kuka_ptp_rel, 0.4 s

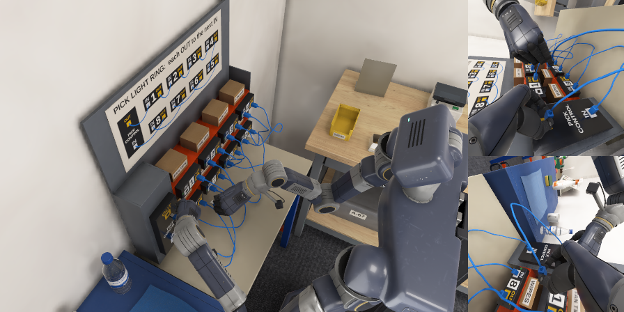R joints -16 35 -19 99 13 -76 -58, 540 62 250, 70 -10 -71, 13 99 -1, 2, tips 15 34 124, 16 58 126, 7 45 62, -10 43 56, -22 42 51. L joints 43 58 -51 85 73 -70 -83, 620 180 276, 67 0 -74, 0 100 0, 3, tips 14 -35 123, 16 -61 124, 7 -45 63, -10 -43 55, -22 -42 50. Torso joints 654. Base. Camera 194 637 1280, 30 -58 -76, -89 -46 1

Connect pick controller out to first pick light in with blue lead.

R: PTP_REL {A1 2.58, A2 8.82, A3 1.92, A4 -12.88, A5 10.30, A6 3.14, A7 -10.11}
R: GRIP(0.0)
L: PTP_REL {A1 0.05, A2 -0.02, A3 0.00, A4 0.10, A5 0.00, A6 -0.02, A7 0.04}
L: GRIP(0.5)
